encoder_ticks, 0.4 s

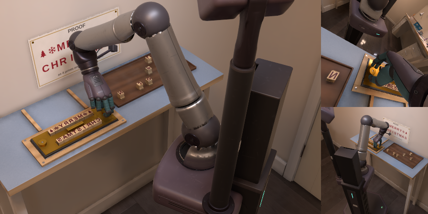R joints 7 30 -5 93 15 92 -164, 420 -39 36, 0 0 -100, -84 54 0, 27, tips 15 26 124, 23 68 125, 6 68 125, -10 40 66, -21 39 59. Torso joints 566. Base. Camera -205 874 1013, 31 -68 -66, -90 -43 2
2127,2394,1987,3102,2220,3099,186,27,15,26,124,23,68,125,6,68,125,-10,40,66,-21,39,59,566,0,0,2048

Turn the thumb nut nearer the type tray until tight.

2127,2394,1988,3104,2220,3095,186,19,15,28,124,24,61,125,6,63,125,-10,40,65,-21,39,59,566,0,0,2048
